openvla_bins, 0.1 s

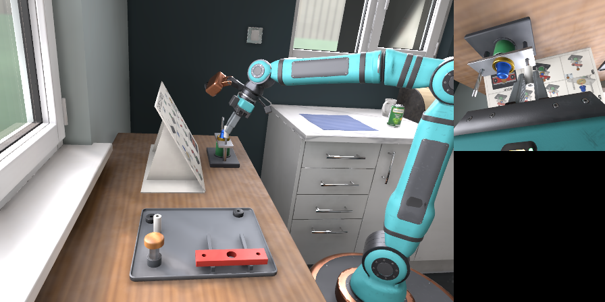R 5 -79 1165, -52 82 23, 14 35 -93, 17. Camera 473, 8 -93 -35

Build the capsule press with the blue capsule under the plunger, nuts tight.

127 132 130 128 128 128 0
